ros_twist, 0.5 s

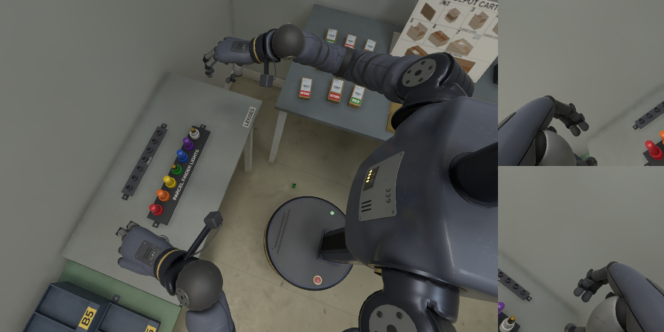R 548 -229 1200, 37 3 -93, 92 8 38, 37, tips 15 21 124, 23 73 125, 7 73 125, -9 40 66, -21 39 59. L 549 231 1197, 37 -3 -93, -93 8 -37, 36, tips 15 -21 124, 24 -72 125, 7 -73 126, -10 -41 66, -21 -39 60. Base. Camera 323 198 1777, 10 -32 -94, -95 -32 0

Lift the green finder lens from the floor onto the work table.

right_twist: {linear: {x: 0.000, y: 0.000, z: 0.000}, angular: {x: 0.00, y: 0.00, z: 0.00}}
right_gripper: {position: 0.037}
right_thumb: {thumb_x: 0.000, thumb_y: 0.000, thumb_z: 0.000}
right_index: {index_x: 0.000, index_y: 0.000, index_z: 0.000}
right_middle: {middle_x: 0.000, middle_y: 0.000, middle_z: 0.000}
right_ring: {ring_x: 0.000, ring_y: 0.000, ring_z: 0.000}
right_little: {little_x: 0.000, little_y: 0.000, little_z: 0.000}
left_twist: {linear: {x: 0.000, y: 0.000, z: 0.000}, angular: {x: 0.00, y: 0.00, z: 0.00}}
left_gripper: {position: 0.036}
left_thumb: {thumb_x: 0.000, thumb_y: 0.000, thumb_z: 0.000}
left_index: {index_x: 0.000, index_y: 0.000, index_z: 0.000}
left_middle: {middle_x: 0.000, middle_y: 0.000, middle_z: 0.000}
left_ring: {ring_x: 0.000, ring_y: 0.000, ring_z: 0.000}
left_little: {little_x: 0.000, little_y: 0.000, little_z: 0.000}
cmd_vel: {linear: {x: -0.268, y: 0.001}, angular: {z: -0.025}}
